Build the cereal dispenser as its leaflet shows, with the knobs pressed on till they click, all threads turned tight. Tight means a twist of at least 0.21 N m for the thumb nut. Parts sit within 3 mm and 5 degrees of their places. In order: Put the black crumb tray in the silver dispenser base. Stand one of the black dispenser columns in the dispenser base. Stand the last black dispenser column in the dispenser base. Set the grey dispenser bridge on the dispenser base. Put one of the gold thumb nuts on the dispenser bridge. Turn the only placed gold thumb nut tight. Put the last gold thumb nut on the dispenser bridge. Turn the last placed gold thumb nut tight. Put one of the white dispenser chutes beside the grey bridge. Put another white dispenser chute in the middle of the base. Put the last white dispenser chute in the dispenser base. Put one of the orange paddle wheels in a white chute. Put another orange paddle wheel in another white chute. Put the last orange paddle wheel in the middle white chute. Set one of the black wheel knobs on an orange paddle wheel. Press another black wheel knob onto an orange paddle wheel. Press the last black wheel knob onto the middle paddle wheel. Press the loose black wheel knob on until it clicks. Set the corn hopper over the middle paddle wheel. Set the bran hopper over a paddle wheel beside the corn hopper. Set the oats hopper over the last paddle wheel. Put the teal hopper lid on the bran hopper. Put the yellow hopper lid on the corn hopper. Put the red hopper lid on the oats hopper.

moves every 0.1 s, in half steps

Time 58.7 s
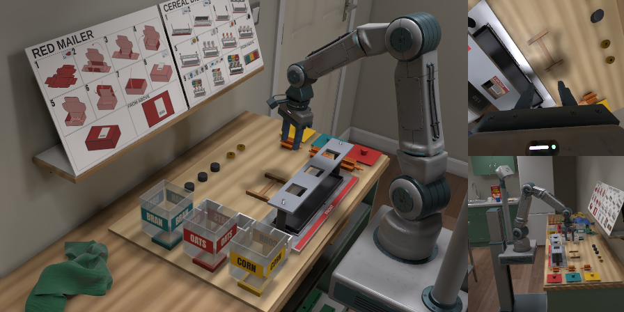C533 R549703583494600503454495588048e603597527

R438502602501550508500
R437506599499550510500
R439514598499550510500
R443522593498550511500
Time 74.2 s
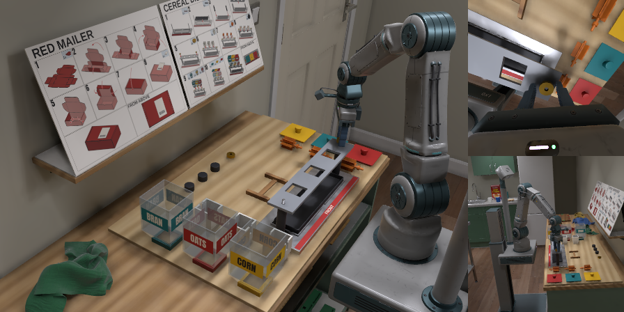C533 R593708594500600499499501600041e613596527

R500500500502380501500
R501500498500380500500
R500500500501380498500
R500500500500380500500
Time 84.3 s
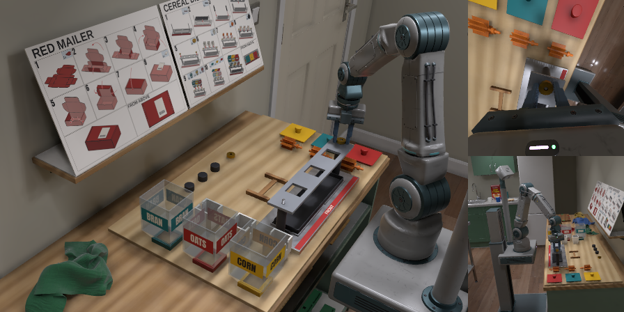C533 R593708594500600500595500468029e609596526

R497502497499622502500
R498502499500620500500
R498502499500620500500e497500500
R498502499500620500500
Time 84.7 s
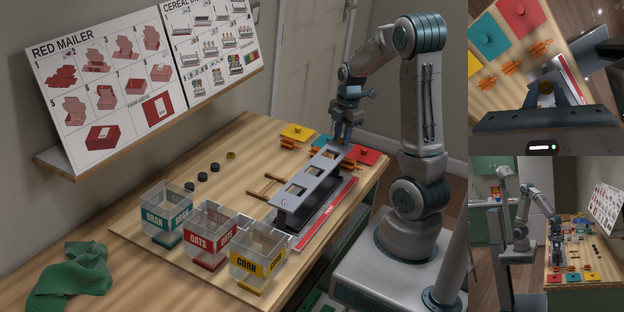C533 R594708594500600500540500408029e608596526

R498502499499622502500
R498502499500620503500
R497502500500620500500
R497502500500620500500
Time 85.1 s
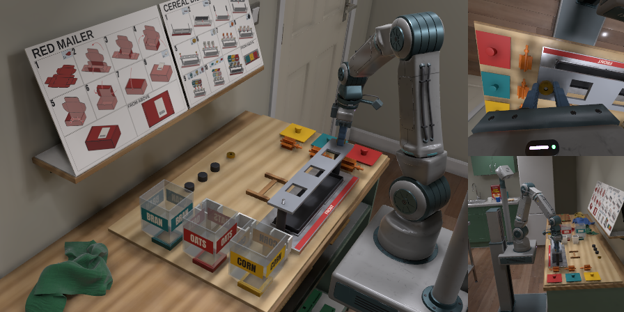C533 R594708594500600500459500409029e606596525

R497502500500622500500
R497502500500616500500
R497502500500578500500
R497502500500536500500
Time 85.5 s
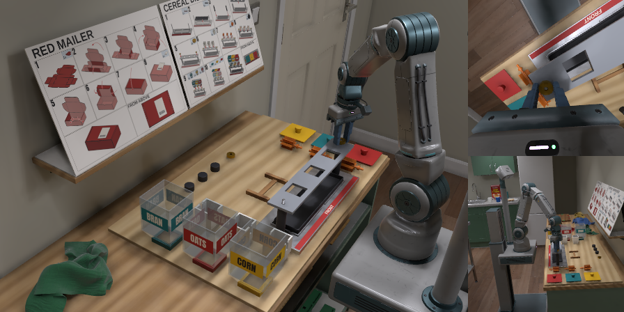C533 R594708594501600500412500452029e603596524

hold
hold
R500500500500500500500
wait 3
R500500500500498500512
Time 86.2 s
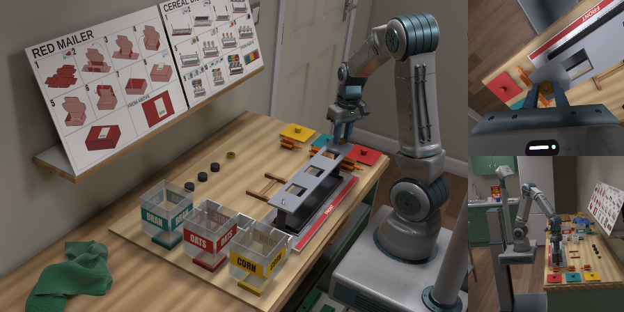C533 R594708594501600500411500454029e603597524

hold
hold
R499500502500466500500
R497500500502420501500
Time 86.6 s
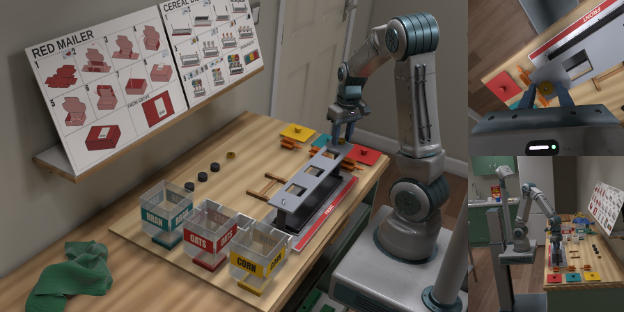C533 R593708594501600500415500448041e603597525

R497500500502388501500
R500500497500380500500
R500500500500380500500
R500500500500380500500
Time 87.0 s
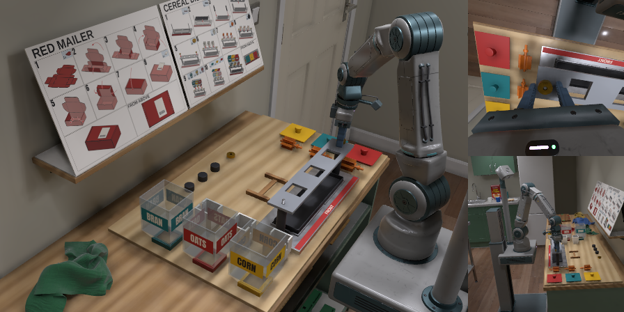C533 R593708594500600500478500403041e606596525

R500500500500380500500
R500500500500380500500
R500500500500380500500
R500500500500380500500
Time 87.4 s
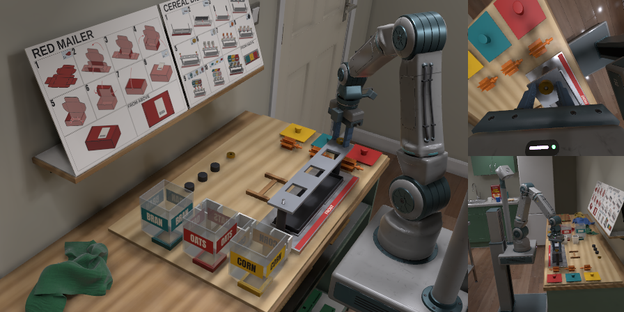C533 R593709594500600500557500418041e608596526

R500500500500378500500
R500500500500378500500
R500500500500380500500
R500500500500380500500
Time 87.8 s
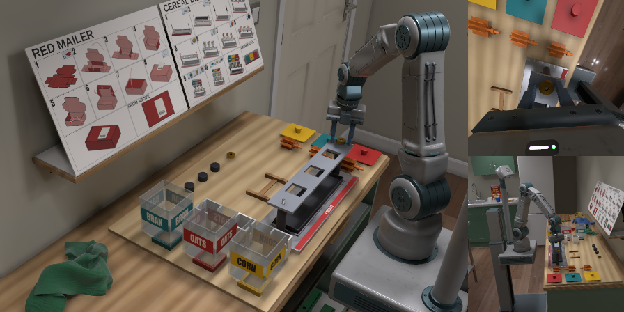C533 R593709594500600500599500487041e610596526

R500500500500380500500
R502500501500380500500
R500500500500380500500
R500500500500378500500
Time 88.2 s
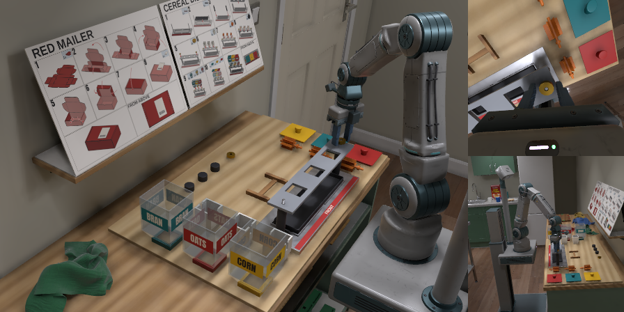C533 R593709594500600499576500565041e611596527

R500500500500378500500
R501500498500380500500
R500500500502380501500
R500500500502380501500
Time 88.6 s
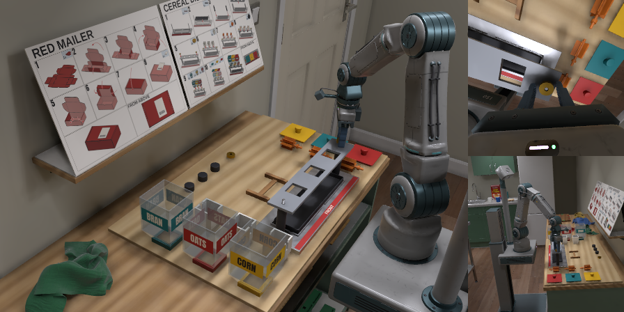C533 R593709594500600500503500600041e613596527

R500498500500380500500
R500500500501380498500
R500500500501380498500
R500500500500380500500
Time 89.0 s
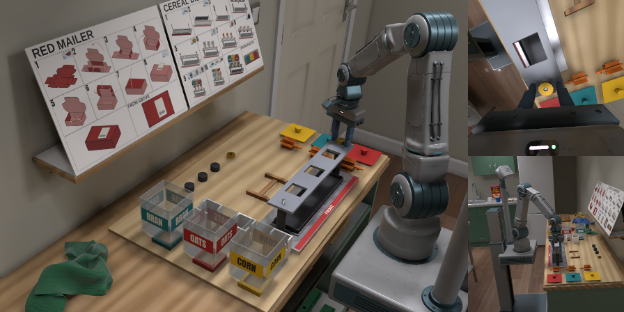C533 R593709594500600500428500570041e615596528

R500500500500378500500
R500500500500380500481
R500500500500412500500
R500500500500458500500
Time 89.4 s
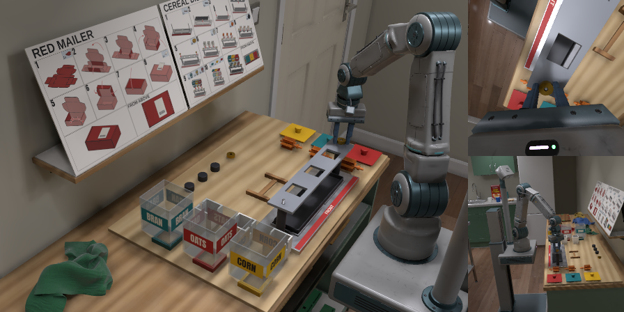C533 R593709594501600500400501500029e617596528

hold
hold
R499500502500534500492
R499500502500580500500
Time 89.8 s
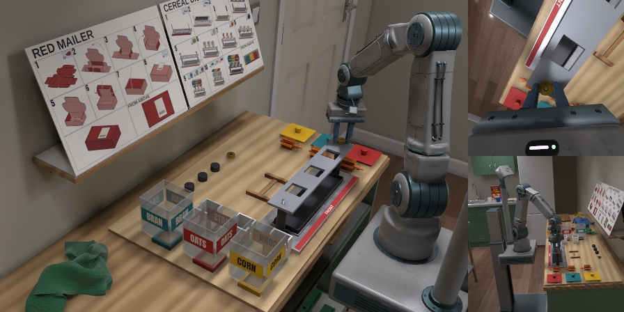C533 R593709594501600500400501502029e617596528

R499500502500612500500
R499500502500620500500
R499500502500622500500
R500500500500622500500
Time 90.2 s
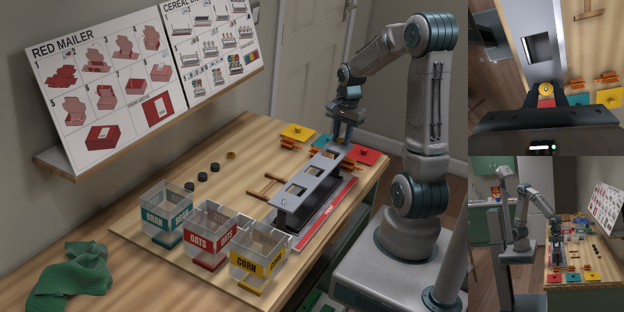C533 R593709594501600500431501573029e615596528

R500500500500620500500
R500500500500620500500e498500499
R500500500500620500500
R500500500500622500500
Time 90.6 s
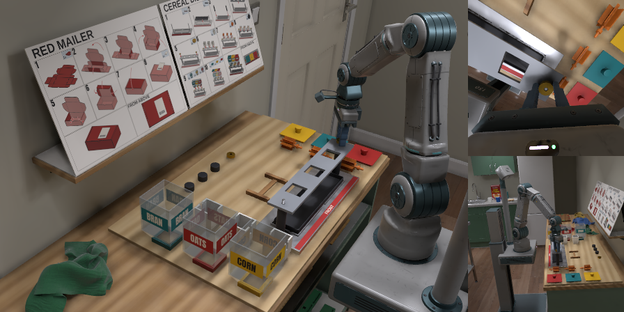C533 R593709594500600500507500600029e614596528

R500500500500622500500
R498500499500622500500
R498500499500620500500
R498500499500620500500
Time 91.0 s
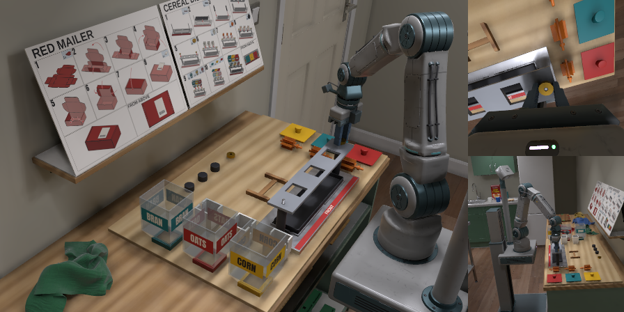C533 R593709594500600500579500561029e612596527

R500500497500620500500
R500500497500620500500
R498500499500620500500
R498500499500622500500
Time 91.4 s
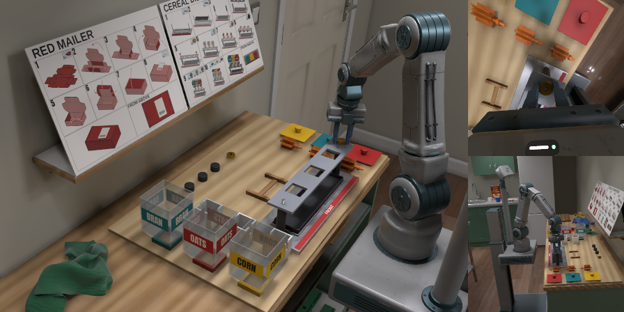C533 R593709594500600500599500483029e610596526

R497500497500622500500
R497500497499620502500
R497500497499620502500
R497500497499620502500
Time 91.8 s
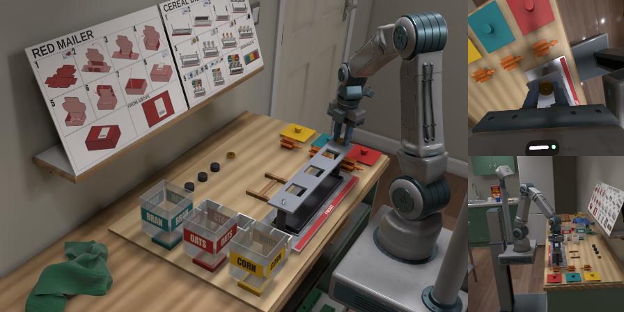C533 R594709594500600500553500415029e608596526

R497500497500620500500
R496500499500620500500
R496500499500622500500
R496500499499622502500
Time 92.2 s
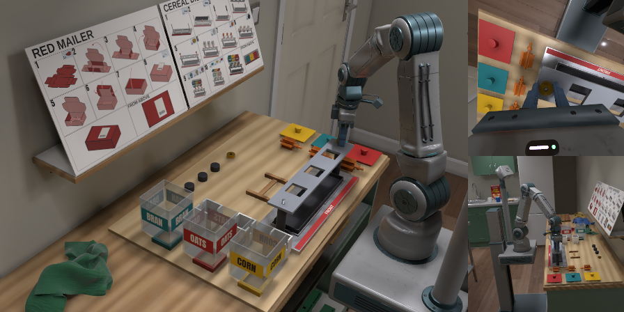C533 R594709594500600500473500404029e605596525

R497500500499620502500
R497500500500618500500
R497500500500588500500
R497500500500544500500
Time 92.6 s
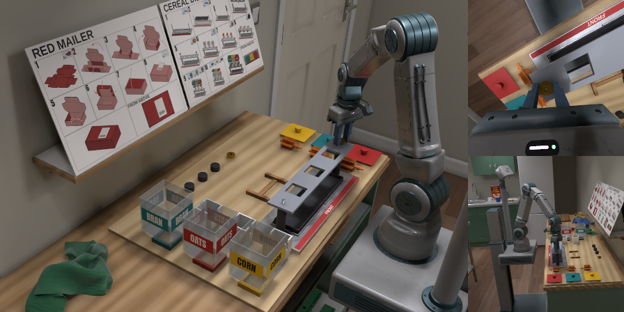C533 R594709594501600500414501449029e602597524

hold
hold
R497500500500498500512
hold
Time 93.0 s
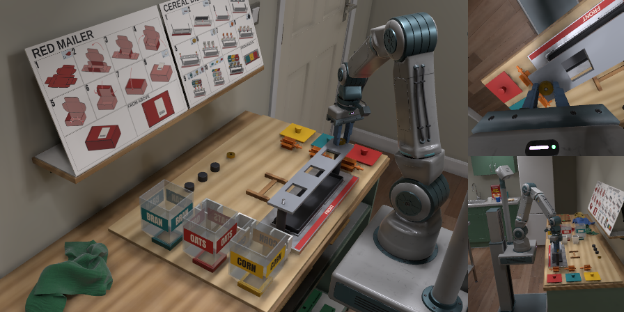C533 R594709594501600500411501454029e602597524

hold
hold
hold
R500500500500468500500
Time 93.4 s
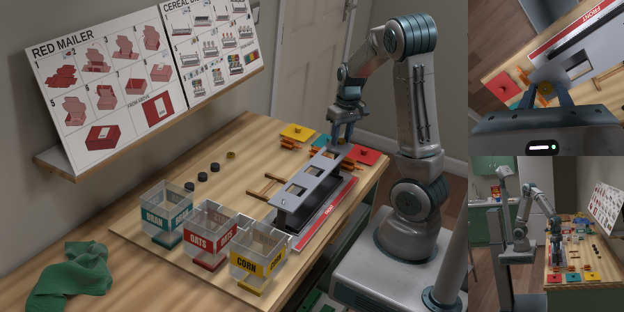C533 R593709594501600500412501453041e602597524

R500500500502422501500
R500500500502390501500
R500500500500382500500
R500500500500382500500
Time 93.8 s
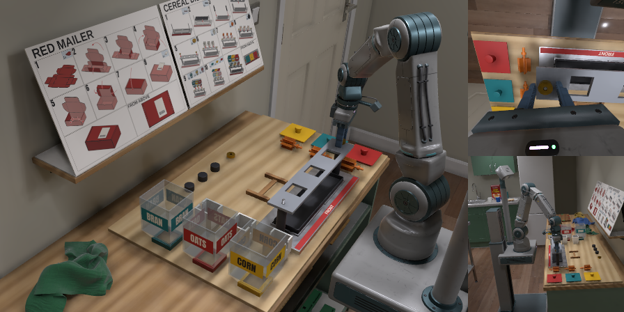C533 R593709594500600500466500406041e605596525

R500500500500382500500
R500498500500382500500
R500500500500380500500
R500500500500380500500
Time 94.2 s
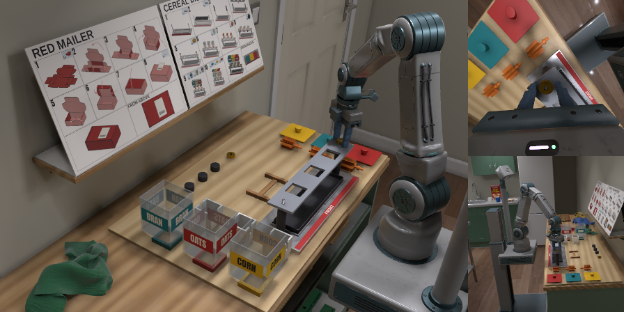C533 R593709594500600500546500411041e607596526

R500500500500382500500
R500498500500382500500
R500500500500382500500
R500500500500380500500
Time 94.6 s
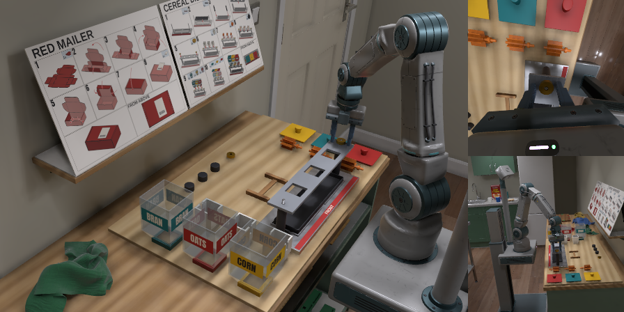C533 R593709594500600500596500473041e609596526

R500500500500380500500
R500500500500382500500
R500500500500382500500
R500500500500382500500
